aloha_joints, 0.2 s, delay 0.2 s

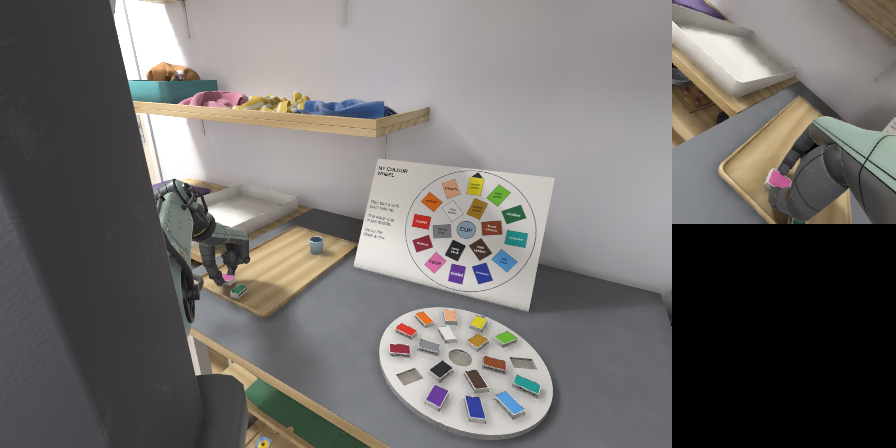R joints -12 -4 98 -27 -67 48, 537 24 35, 0 0 -100, 85 -52 0, 10, tips 20 34 148, 21 72 150, 8 53 85, -13 48 75. Torso joints 775. Base. Camera -204 -163 484, 91 -10 -40, -11 -99 0
[-0.208, -0.078, 1.712, -0.466, -1.173, 0.843, 0.09, 0.020, 0.034, 0.148, 0.021, 0.072, 0.150, 0.008, 0.053, 0.085, -0.013, 0.048, 0.075, 0.775, 0.000, 0.000, 0.000]

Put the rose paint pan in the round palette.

[-0.053, -0.134, 1.857, -0.256, -1.135, 0.494, 0.00, 0.020, 0.040, 0.147, 0.022, 0.066, 0.148, 0.008, 0.053, 0.079, -0.013, 0.049, 0.071, 0.775, 0.000, 0.000, 0.000]
